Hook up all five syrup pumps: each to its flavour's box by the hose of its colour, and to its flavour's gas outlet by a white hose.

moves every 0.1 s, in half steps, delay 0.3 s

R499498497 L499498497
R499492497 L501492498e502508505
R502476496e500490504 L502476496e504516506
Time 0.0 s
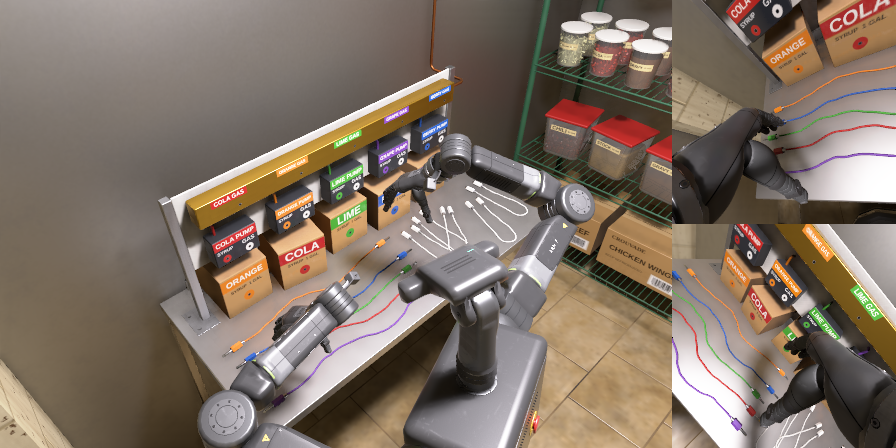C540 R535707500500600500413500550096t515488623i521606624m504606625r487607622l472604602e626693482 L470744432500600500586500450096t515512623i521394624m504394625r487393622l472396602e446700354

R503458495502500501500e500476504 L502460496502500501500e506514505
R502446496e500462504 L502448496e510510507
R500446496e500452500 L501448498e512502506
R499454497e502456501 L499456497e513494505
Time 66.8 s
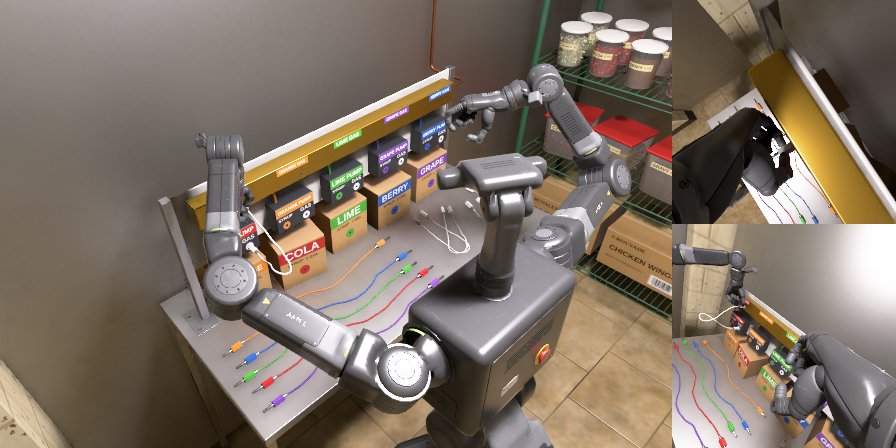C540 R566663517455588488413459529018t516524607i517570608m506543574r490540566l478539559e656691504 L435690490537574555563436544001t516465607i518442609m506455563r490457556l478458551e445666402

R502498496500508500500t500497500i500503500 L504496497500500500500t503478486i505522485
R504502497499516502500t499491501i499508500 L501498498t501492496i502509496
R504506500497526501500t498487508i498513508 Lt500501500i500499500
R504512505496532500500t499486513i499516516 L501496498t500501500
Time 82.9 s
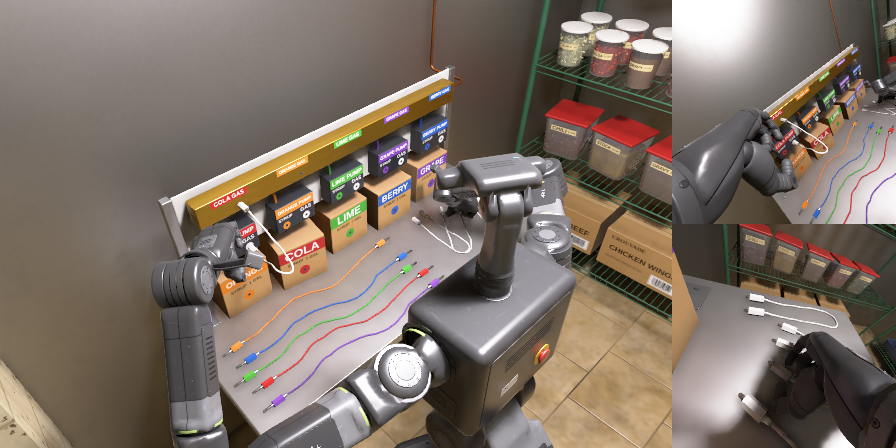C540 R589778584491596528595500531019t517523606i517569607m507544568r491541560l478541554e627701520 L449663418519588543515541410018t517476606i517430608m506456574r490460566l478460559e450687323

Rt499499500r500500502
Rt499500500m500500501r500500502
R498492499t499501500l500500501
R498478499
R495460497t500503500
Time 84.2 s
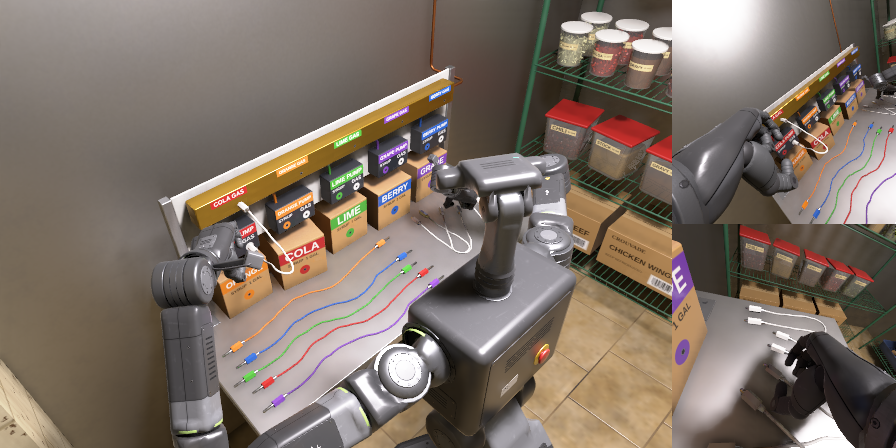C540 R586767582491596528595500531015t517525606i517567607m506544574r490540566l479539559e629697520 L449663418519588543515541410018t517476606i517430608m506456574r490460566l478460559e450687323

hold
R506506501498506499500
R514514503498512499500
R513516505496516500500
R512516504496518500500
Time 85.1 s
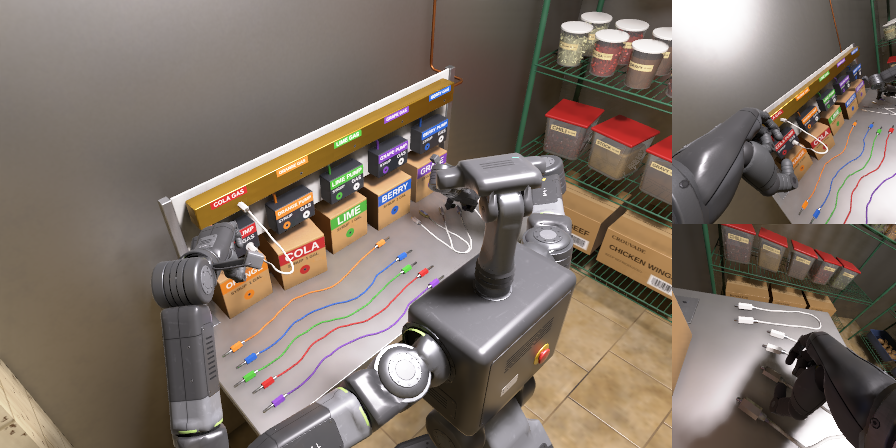C540 R589770582495596526598500519018t517524607i517570607m506544575r490540566l479539559e626699520 L449663418519588543515541410018t517476606i517430608m506456574r490460566l478460559e450687323

R503530504497508501500
R501528503
R502516501500500500500
hold
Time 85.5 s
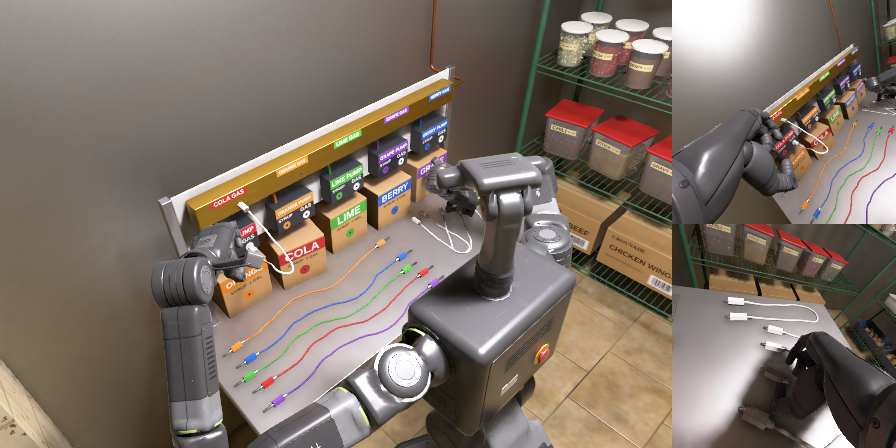C540 R590775583498597525600500510018t517524607i517570607m506544575r490540566l479539559e621701522 L448662418519588543515541410018t517476606i517430608m506456574r490460566l478460559e450687322

hold
R502502501
hold
Rt500505500i500495500
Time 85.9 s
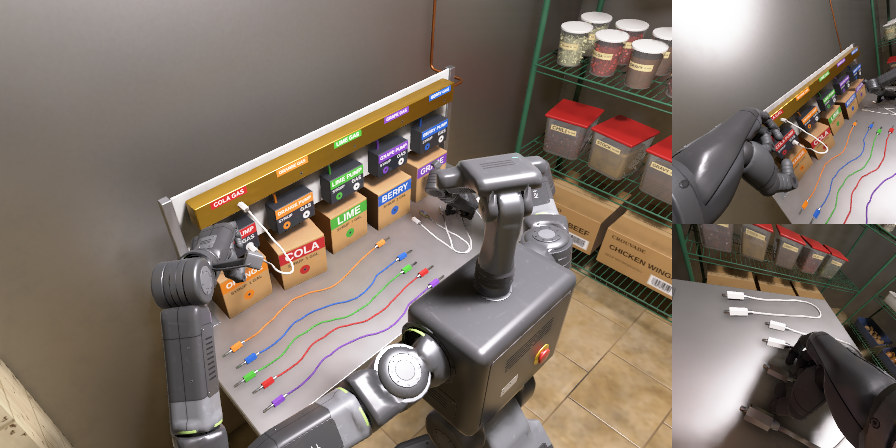C540 R590778583498597524600500508018t517524606i517570607m506544575r490540566l479539559e620702522 L448663418519588543515541410018t517476606i517430608m506456574r490460566l478460559e450687322

hold
Ri500495500
Ri501495500
Ri501495500
Rt500502500i501495500
Rt500503500i500495500
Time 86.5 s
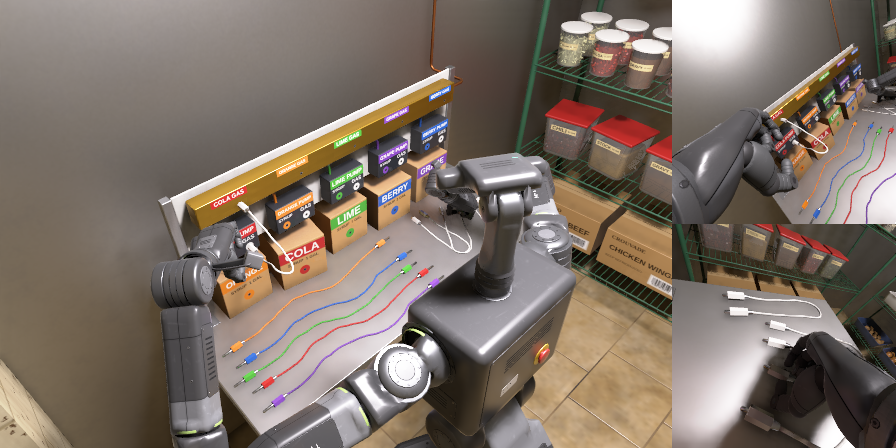C540 R590778583498597524600500508011t518528606i517565608m506544575r490540566l479539559e620702522 L448663418519588543515541410018t517476606i517430608m506456574r490460566l478460559e450687322

Rt500504500i500495500
Rt500501500i500498500
Rt500504498i501496497m500500498r500500499l500500499
Rt501510495i502491494m500500497r500500497l500500497
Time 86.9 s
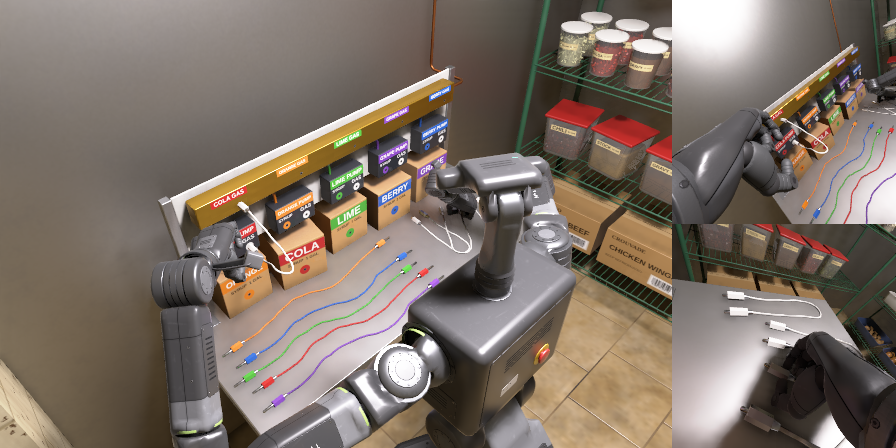C540 R590778583498597524600500508006t518530606i518559608m506544575r490540566l479539559e620702522 L448663418519588543515541410018t517476606i517430608m506456574r490460566l478460559e450687322

Rt502514493i503487492m500500497
Rt501511495i502489494m500500497r500500497l501500497
Rt500507497i501492497m500500497r500500497
Rt500508496m500500497r500500497l500500498
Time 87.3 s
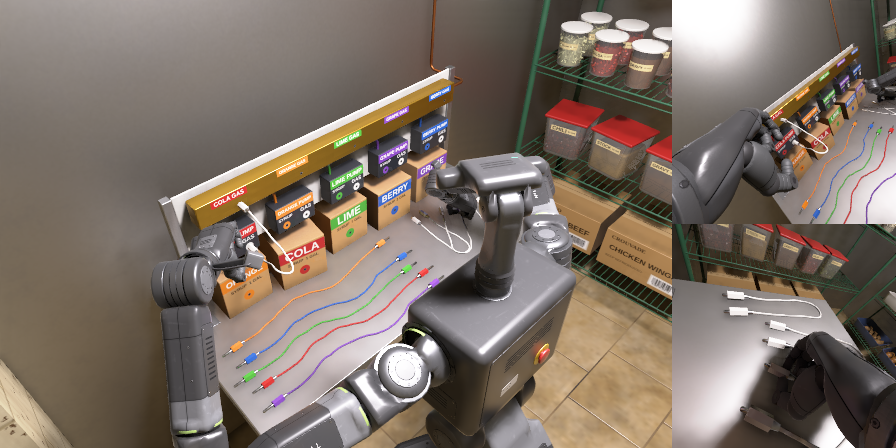C540 R590779583498597524600500508003t518533605i519558607m507544572r490540564l479540558e620702522 L448663418519588543515541410018t517476606i517430608m506456574r490460566l478460559e450687322

Rt501510495i502490496m500500497r500500497l500500498
Rt500511494i502488495m500500497r500500497l500500498
R500498500t501514493i503486493m500500497l500501498
R500482500m500500497r500501498l500501498
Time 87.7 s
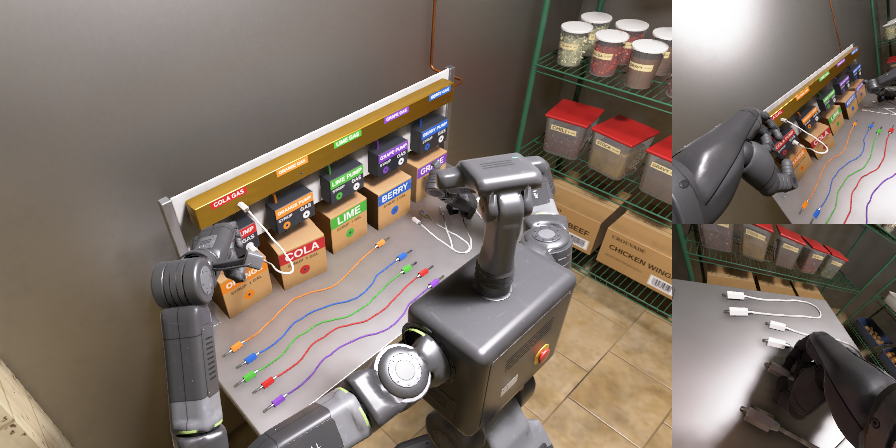C540 R590778583498597524600500508002t518533606i519558607m507544569r490540561l479540555e620702522 L448663418519588543515541410018t517476606i517430608m506456574r490460566l478460559e450687322

R498464499t501512493i502488494m500500497r500501498
R498452499t501507496i502493497l500501498
R499450497t501505497i501494498m500501498r499501498
R497446496l500501499
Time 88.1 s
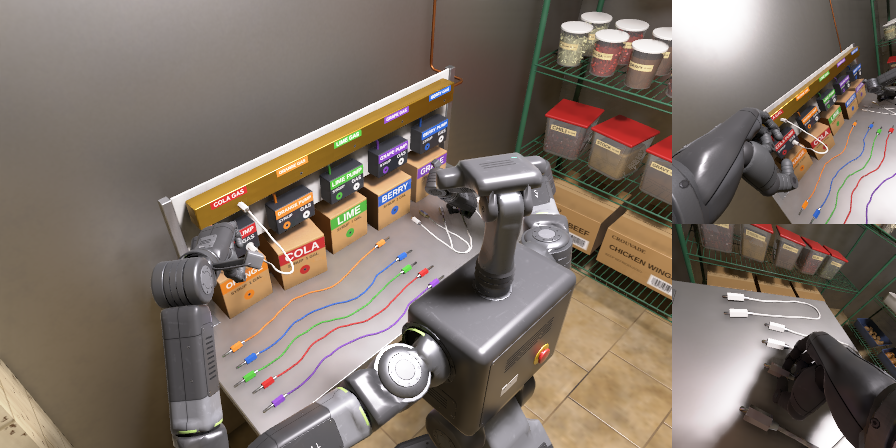C540 R590776583498597524600500508002t518533606i519557607m507544565r490541558l479541552e620702522 L448663418519588543515541410018t517476606i517430608m506456574r490460566l478460559e450687322

R496438495r500502499
R494434495t501506496i500494497r500502500e506472501
R491434491e507470499
R489432490
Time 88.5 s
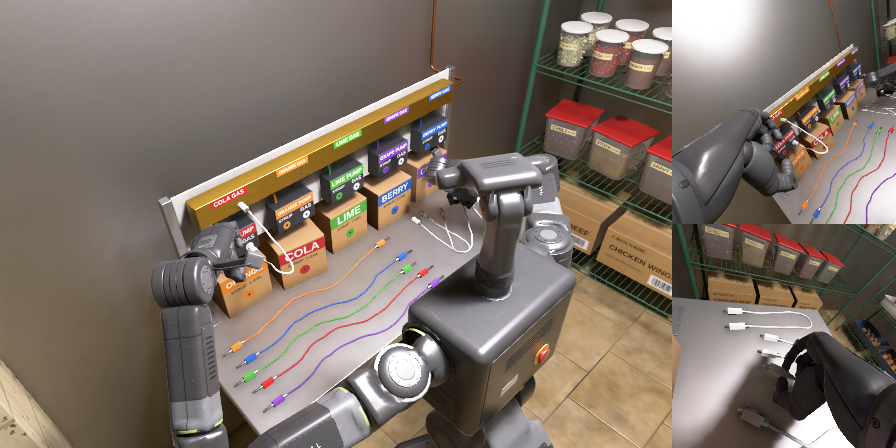C540 R589765583498597524600500508003t518533607i519558608m507545562r490542556l478542551e623698522 L449663418519588543515541410018t517476606i517430608m506456574r490460566l478460559e450687322

R486432488
R483432485499500502500
R479432480498498504500
R476430476496498507500
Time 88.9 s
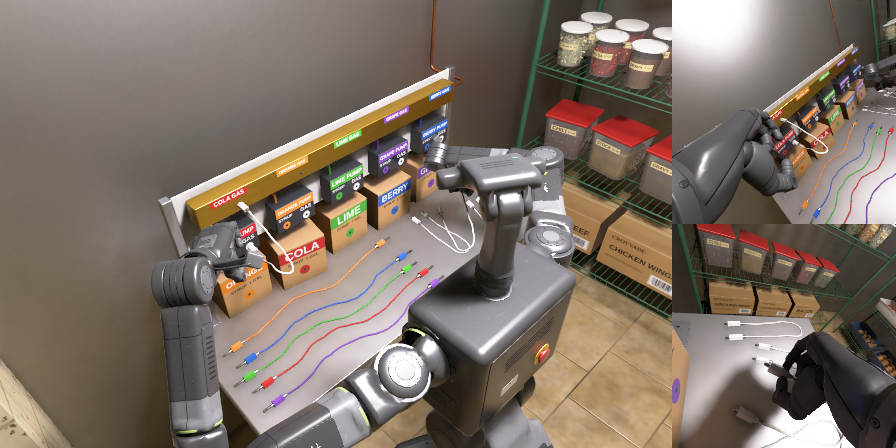C540 R588753581498597524600500509003t518533607i518558608m507545562r490543556l478542551e625693521 L448663418519588543515541410018t517476606i517430608m506456574r490460566l478460559e450687323

R471430474495496511500
R463426467494494515500e503472499
R458428460493494519500e502470496
R447432450491492522500e497462496
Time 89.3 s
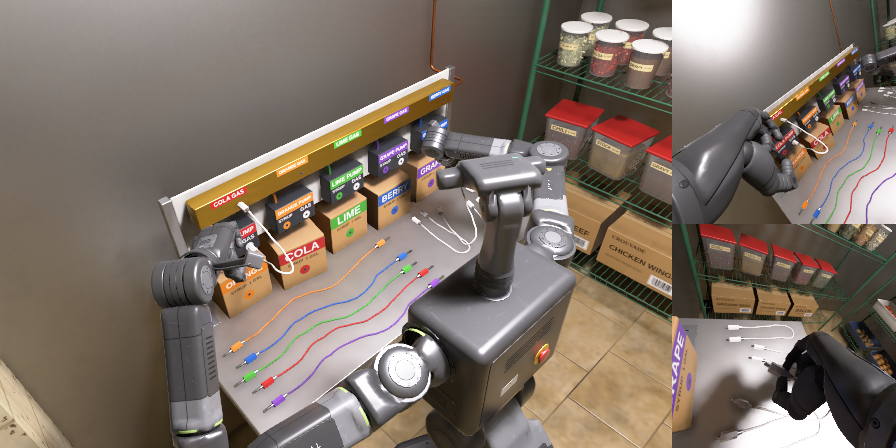C540 R583737577494597523599504510003t518533607i518558608m507545562r490543556l478542551e625689521 L448663418519588543515541410018t517476606i517430608m506456574r490460566l478460559e450687323

R437436443489490526500i501493497e496448494
R431446437487490529500t500506496i501494497e497448492
R427454436486490531500t500507495i501492497e498450490
R427464433485488533500t501509494i502491496e499468493 L500498500
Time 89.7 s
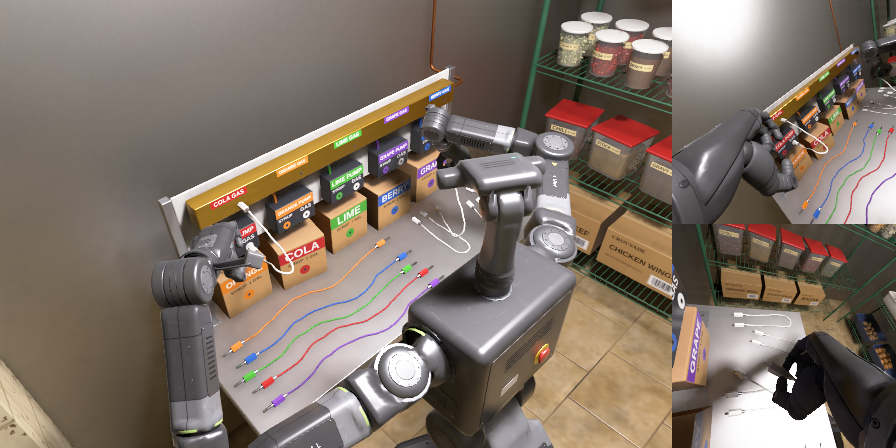C540 R572723567479596517597519514003t518533607i518558608m507545562r490543556l478542551e626682520 L449662418519588543515541410018t517476606i517430608m506456574r490460566l478460559e450687323

R423470431485488533500t501511493i502490495e497484496
R421480430484488535500t501512493i502488494e495500502
R419486431484488535500t501513492i502487493e494506504
R419492431486486536500t502514492e494506504
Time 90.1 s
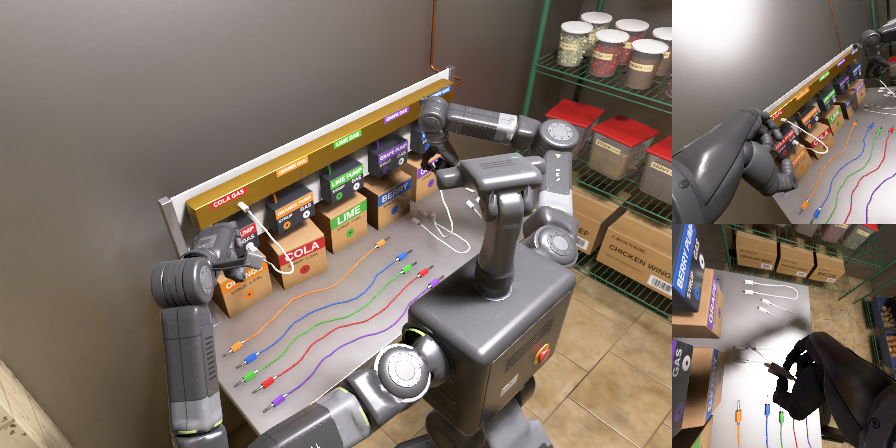C540 R556714553457590505589541519003t518533606i519558608m507545562r490543556l478542551e625672519 L448663418519588543515541410018t517476606i517430608m506456574r490460566l478460559e450687323

R419498429486486536500e491508504
R419500429484488535500e487514507
R417506430484488535500e487514507
R416510432484488535500
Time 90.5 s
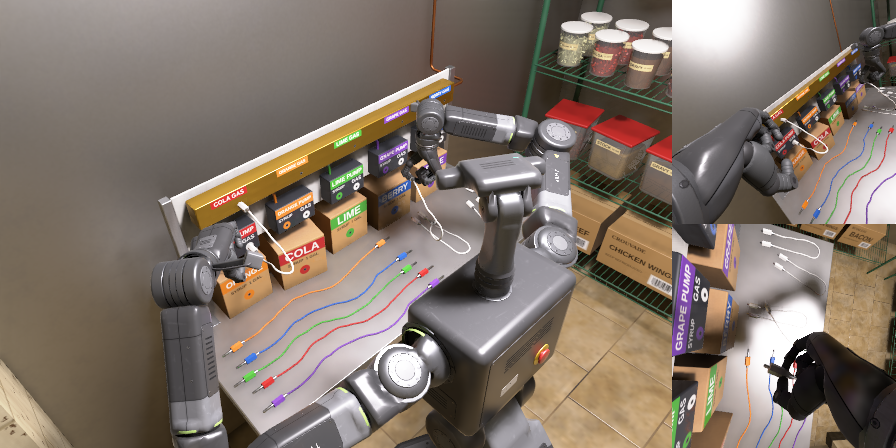C540 R538711537437577492574563521002t517534606i520557607m507545562r490543556l478542551e624673519 L448663418519588543515541410018t517476606i517430608m506456574r490460566l478460559e450687323

R416512432486488536500
R414514431486486536500
R416518432486488536500
R413520433486488536500
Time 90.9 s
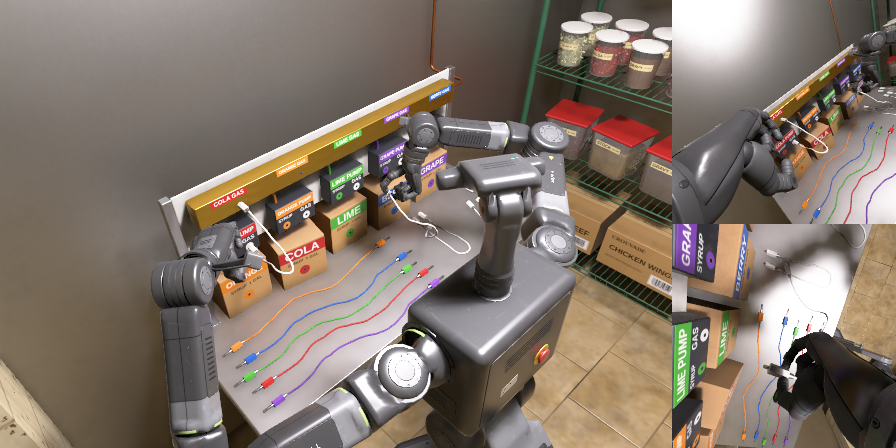C540 R523711524423561481558579519002t517534606i520557607m507545562r490543556l478542551e620675520 L448663418519588543515541410018t517476606i517430608m506456574r490460566l478460559e450687323

R414520435487488534500e458528512
R412522435485488533500e452528509
R411524436488488532500
R411526441489490530500
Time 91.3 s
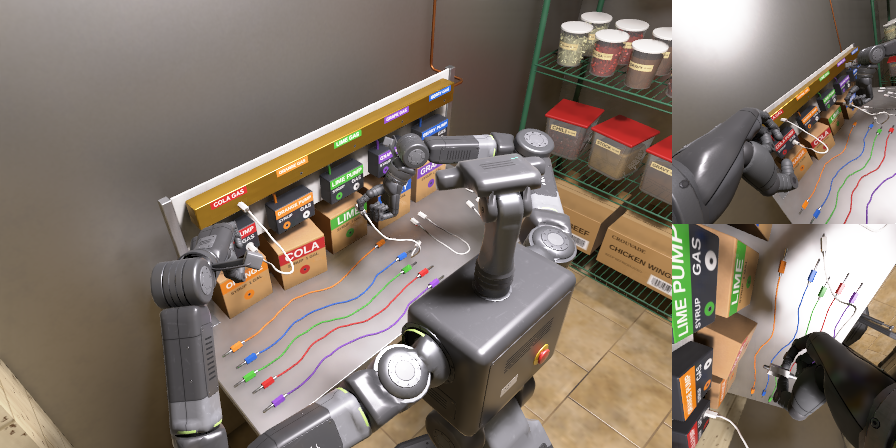C540 R502714507412535467532594514002t517534606i520557607m507545562r490543556l478542551e614681523 L448663418519588543515541410018t517476606i517430608m506456574r490460566l478460559e450687323

R410524443489490530500
R416522450491494522500
R427520462496496512500
R464514491
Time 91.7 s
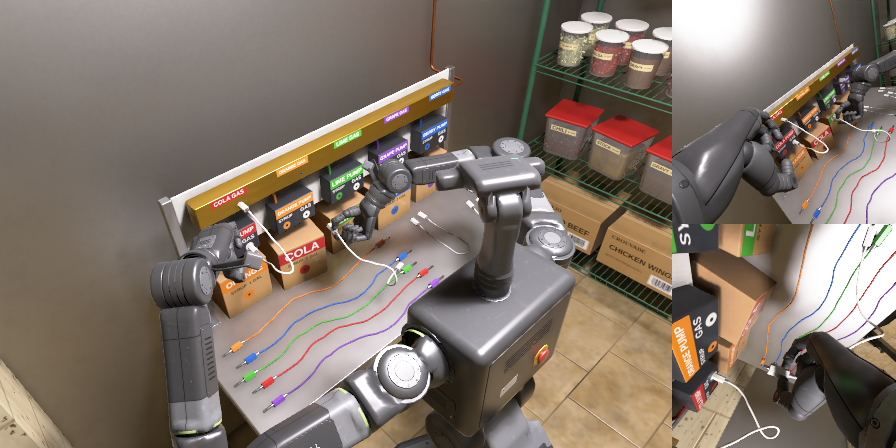C540 R483718493410512458510599507002t517534606i520557607m507545562r490543556l478542551e602687524 L448663418519588543515541410018t517476606i517430608m506456574r490460566l478460559e450687323

R503510520499500502500t503512493i500488494
R533506549t503510493i500490495e538508504
R542508562t503506496i500494498r500500499
R537510568t502505496i501495498
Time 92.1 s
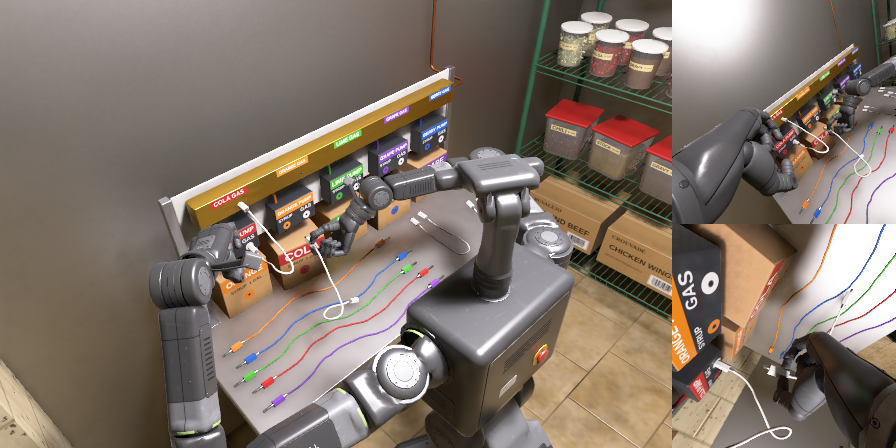C540 R471721487411505455503600505002t517534606i520557607m507545562r490543556l478542551e589693524 L448663418519588543515541410018t517476606i517430608m506456574r490460566l478460559e450687323

R524510566
R509506552t500505496
R498502535
R495500518
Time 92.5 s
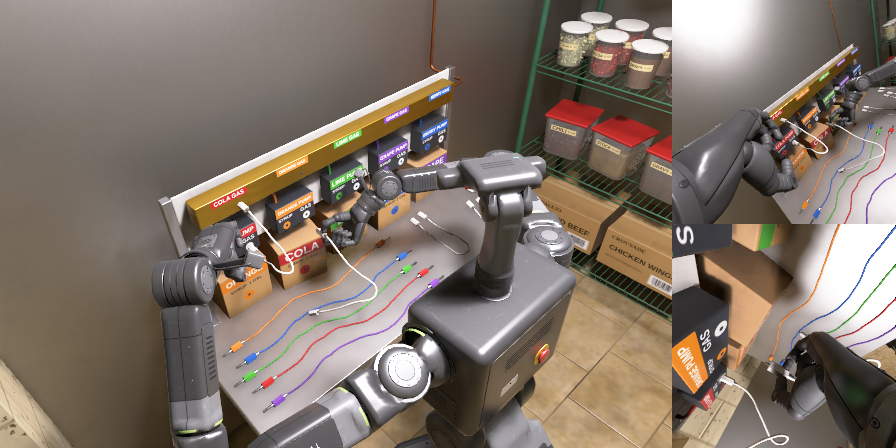C540 R478723500411504455502600504003t520534606i518558608m507545562r490543556l478542550e598696524 L449663418519588543515541410018t517476606i517430608m506456574r490460566l478460559e450687323

hold
hold
hold
hold
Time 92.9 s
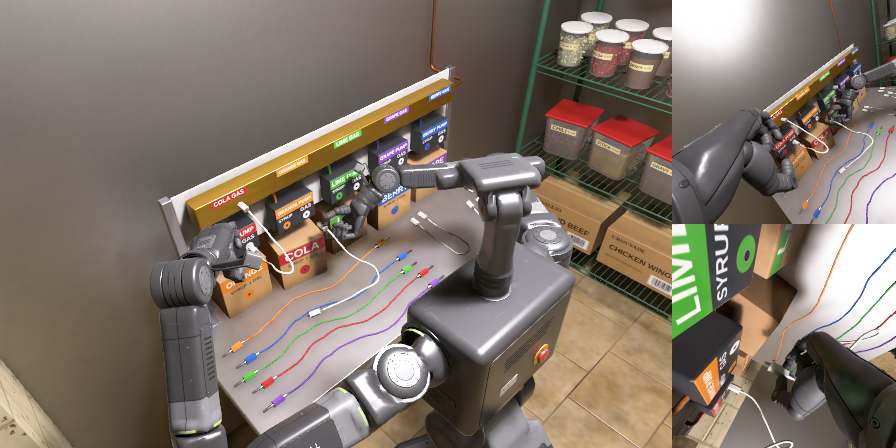C540 R478724507411504455502600504003t520534606i518559608m507545562r490543555l478542550e599698524 L448663418519588543515541410018t517476606i517430608m506456574r490460566l478460559e450687323

hold
hold
hold
R495498509
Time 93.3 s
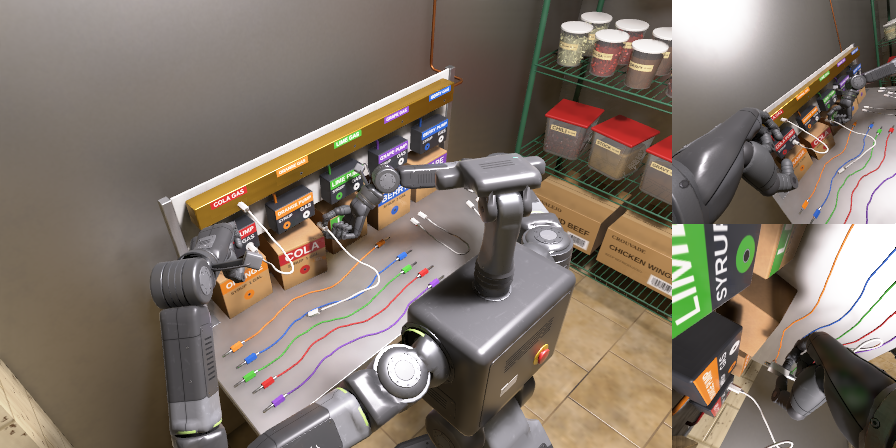C540 R478724506411504455502600504003t520534606i518559608m507545562r490543555l478542550e599698524 L448663418519588543515541410018t517476606i517430608m506456574r490460566l478460559e450687323

R488498519501500503500
R484498523503500504500t499505498i501493497
R484498523
R484498523504498502500
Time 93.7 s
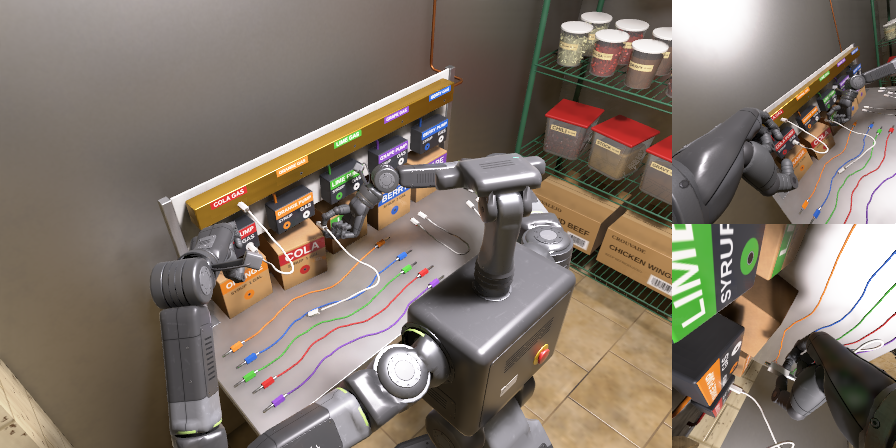C540 R478724507411504455502600504003t519534606i518559608m507545562r490543555l478542550e598698524 L448663418519588543515541410018t517476606i517430608m506456574r490460566l478460559e450687323

R485498521
R489498517501500503500
R492498512
R495500509
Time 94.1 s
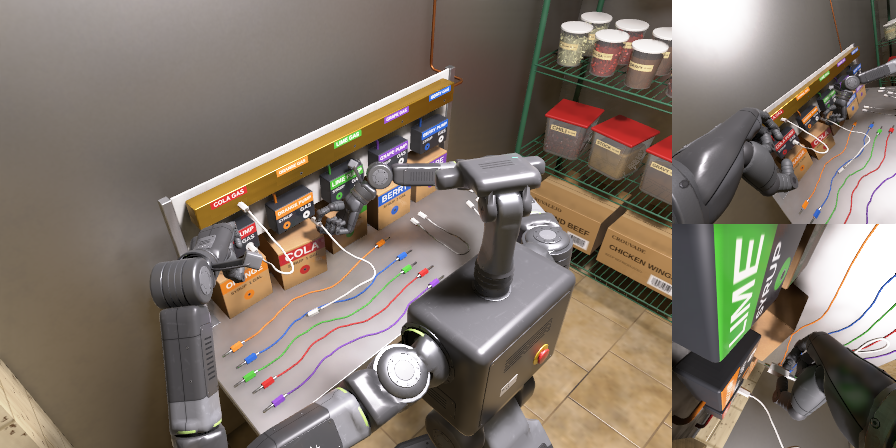C540 R473724512411503454500600507003t518533606i518558608m507545562r490543555l478542550e595699524 L448663418519588543515541410018t517476606i517430608m506456574r490460566l478460559e450687323

R495498509
R497498510
R496498507
R497498505
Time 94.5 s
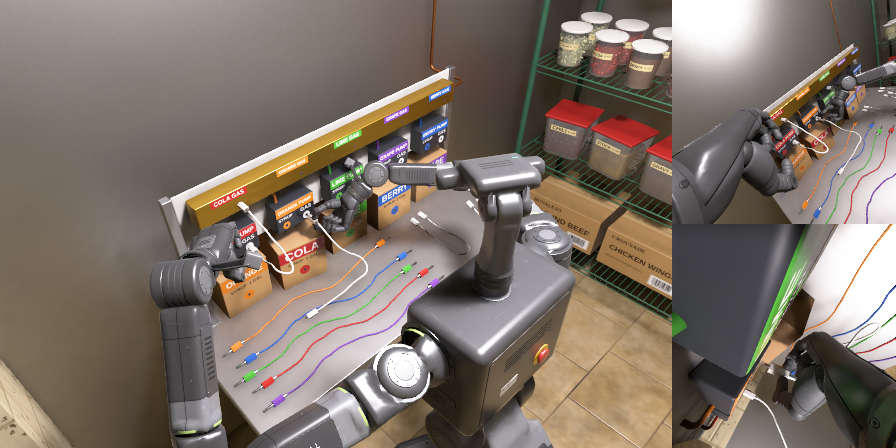C540 R471724515411502454499600507003t518533606i518558608m507545562r490543555l478542550e592700524 L448663418519588543515541410018t517476606i517430608m506456574r490460566l478460559e450687323

R497498505
hold
Rt502507496i502492496
Rt502508495i502490495
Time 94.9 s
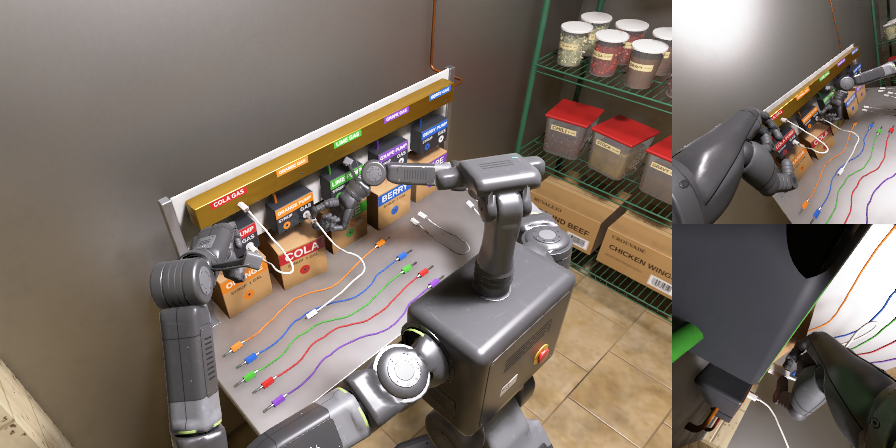C540 R470724516411503454499600507003t517533606i518558608m507545562r490543555l478542550e591700523 L448663418519588543515541410018t517476606i517430608m506456574r490460566l478460559e450687323

Rt502510494i502489494
Rt502511493i502488493
R504496502t502513493i502487493
R510496494t502513493i503486493
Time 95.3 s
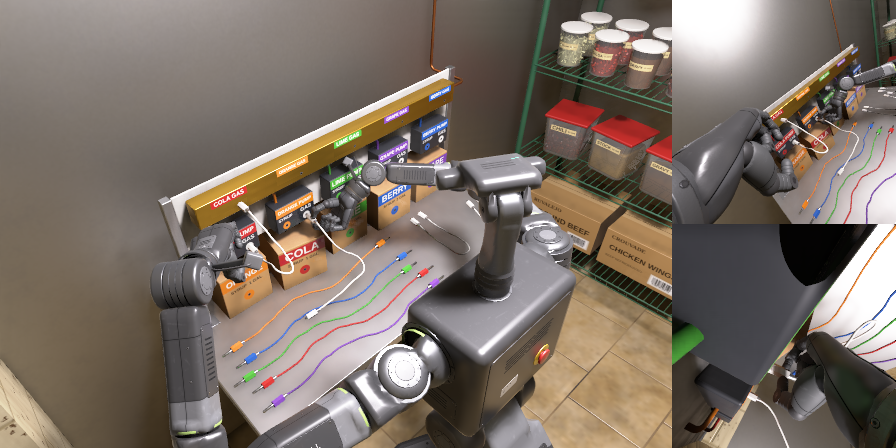C540 R470724516411503454500600507003t517534606i519558608m507545562r490543555l478542550e590700523 L448663418519588543515541410018t517476606i517430608m506456574r490460566l478460559e450687323

R517496484i500486492e516488504
R524498474t503512494i498487494
R527498473t503507497i501492497
R527496473t502506497i501493498
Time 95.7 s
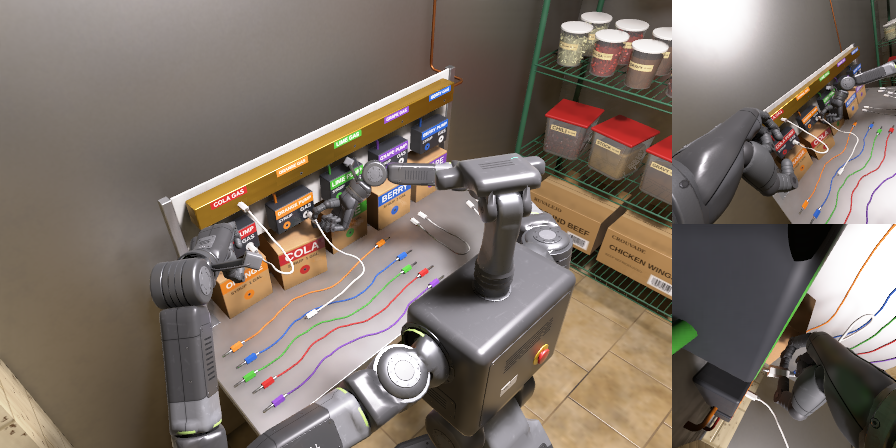C540 R471724515411502454499600507002t516534605i521557607m507545562r490543555l478542550e591700523 L448663418519588543515541410018t517476606i517430608m506456574r490460566l478460559e450687323

R527498473
R524498476i501492496
R519500481
R510498489
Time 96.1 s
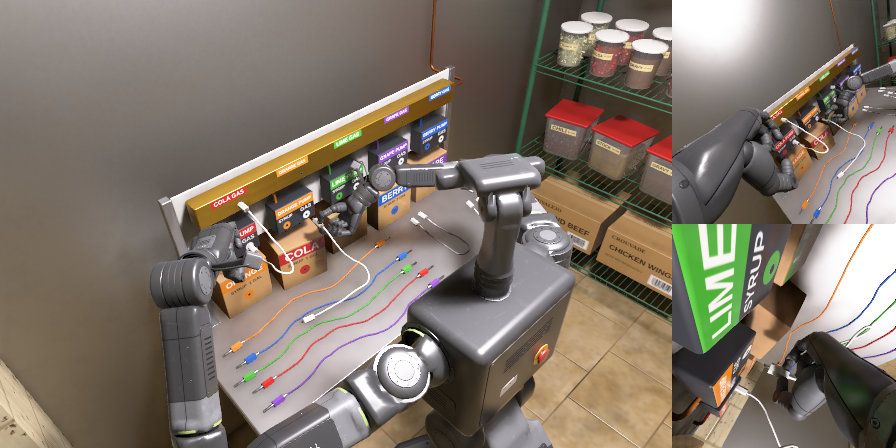C540 R476724509411502455499600507003t518534606i518558609m507545562r490543555l478542550e596698524 L448663418519588543515541410018t517476606i517430608m506456574r490460566l478460559e450687323

hold
hold
hold
hold
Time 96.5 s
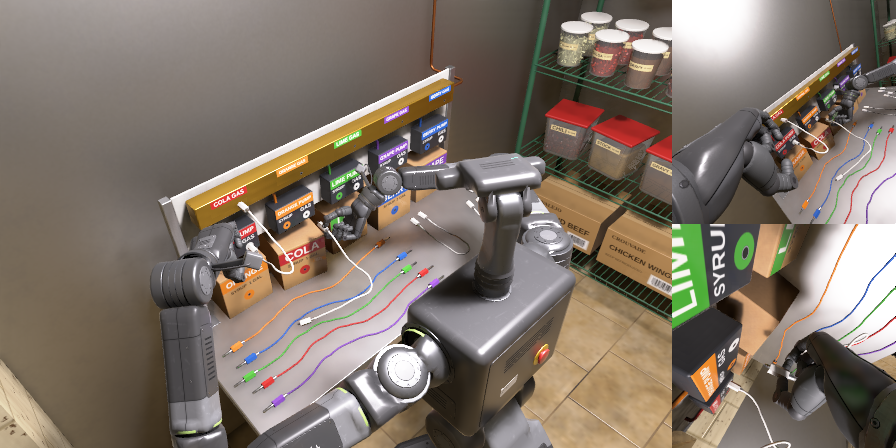C540 R479724506411502455499600507003t518534606i518557608m507545562r490543555l478542550e600698524 L448663418519588543515541410018t517476606i517430608m506456574r490460566l478460559e450687323

hold
hold
R495498509
R488498519497500496500
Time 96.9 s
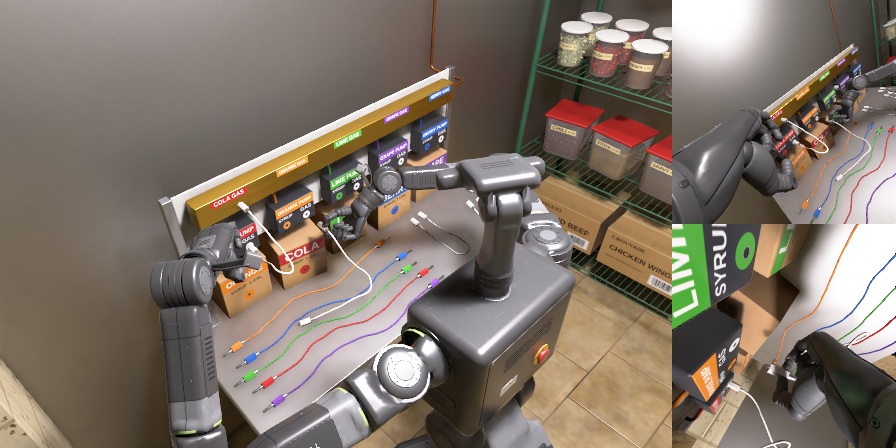C540 R478724506411502454499600507003t518534606i518557608m507545562r490543555l478542550e600698524 L448663418519588543515541410018t517476606i517430608m506456574r490460566l478460559e450687323

R484500523496500495500
R484500523496500495500
R484500523496502495500
R485498521496502495500
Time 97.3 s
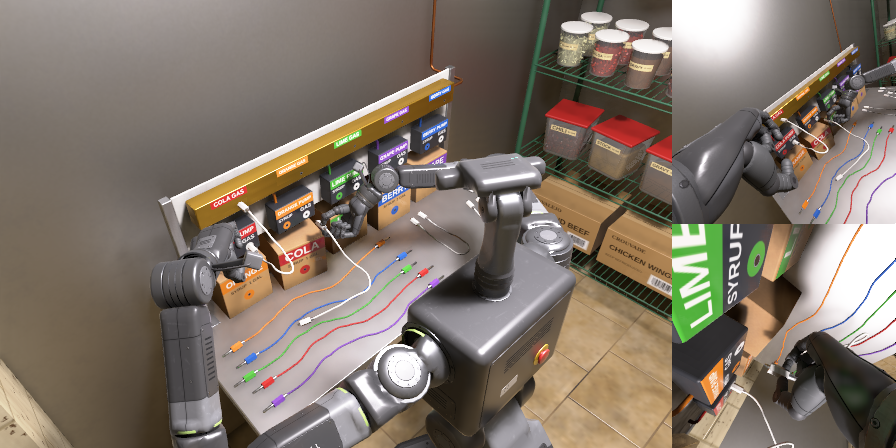C540 R477724508411503454501600505003t518534606i518557608m507545562r490543555l478542550e598698524 L448663418519588543515541410018t517476606i517430608m506456574r490460566l478460559e450687323

R488498519
R493498514498500499500
R495500511
R495498509
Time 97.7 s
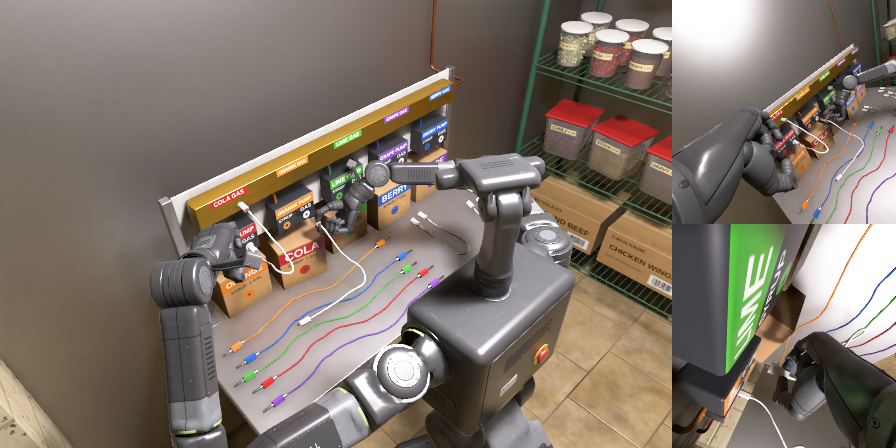C540 R473724513411505455504600503003t518534606i518557608m507545562r490543555l478542550e593699524 L448663418519588543515541410018t517476606i517430608m506456574r490460566l478460559e450687323

R495498509
R496498507
R496498507
R496498507
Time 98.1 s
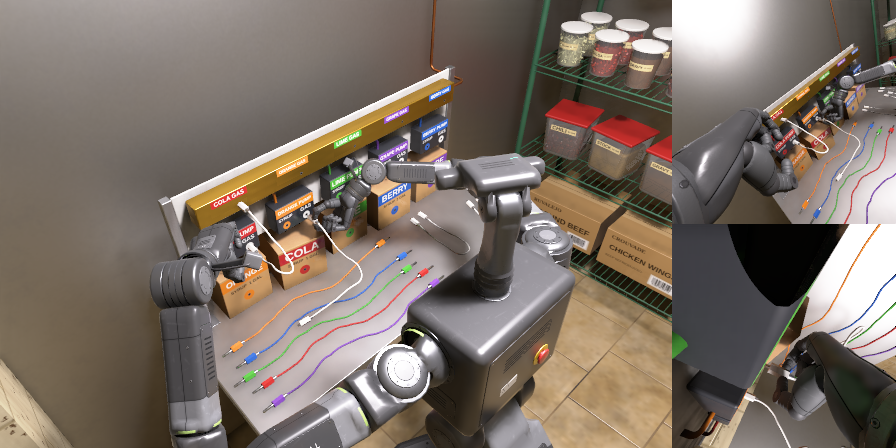C540 R471724515411505455504600502003t518534606i518557608m507545562r490543555l478542550e591699524 L448663418519588543515541410018t517476606i517430608m506456574r490460566l478460559e450687323

hold
Rt502507496
Rt502509495i502490494
Rt502511494i502489493
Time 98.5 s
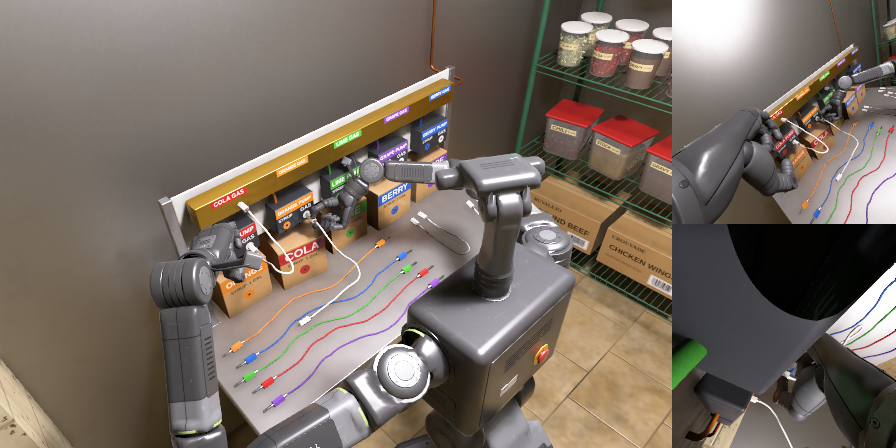C540 R470724516411505454504600502003t517534606i518558608m507545562r490543555l478542550e589699523 L448663418519588543515541410018t517476606i517430608m506456574r490460566l478460559e450687323

Rt502512494i503487493
R500498504t503519488i504482488m500500501r500500501l500500501
R498498508t504526482i506476482
R497496510
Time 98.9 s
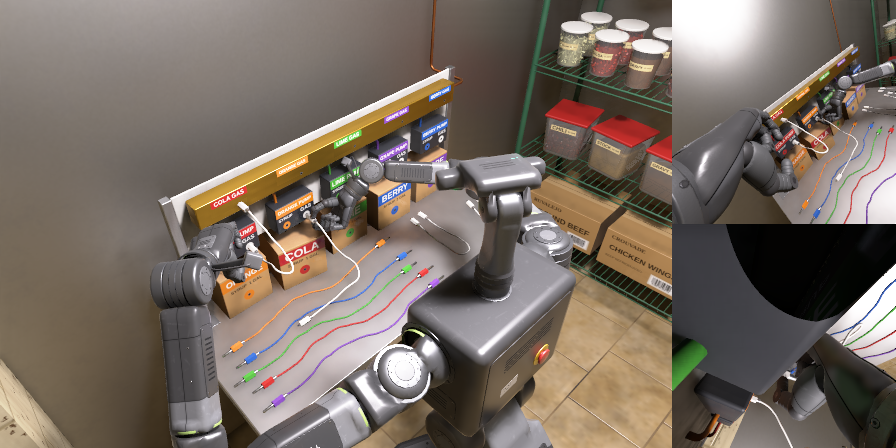C540 R470724516411505455504600502002t517534606i518557608m507545562r490543555l478542550e589699523 L448663418519588543515541410018t517476606i517430608m506456574r490460566l478460559e450687323

R495494511t505526482i506475481
R494492512r500500499
R491490513t506525483
R491490513
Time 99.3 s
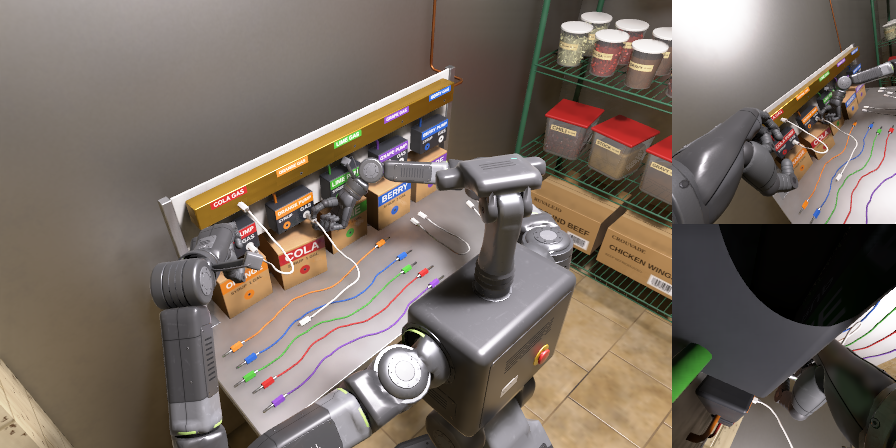C540 R470725516411505454505600502001t516535605i519557607m507545563r490543557l478542551e588700523 L448663417519588544515541410018t517476606i517430608m506456574r490460566l478460559e450687323

hold
hold
hold
R492492516
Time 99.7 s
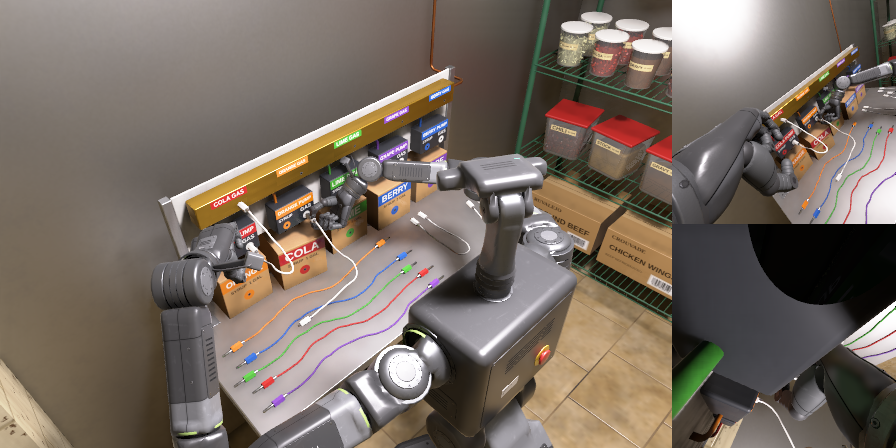C540 R469724517411505454505600502000t516536605i518557607m507545563r490543556l478542551e587699523 L449662417519588544515541410018t517476606i517430608m506456574r490460566l478460559e450687323

R490490520
R489488521
R487488525
hold
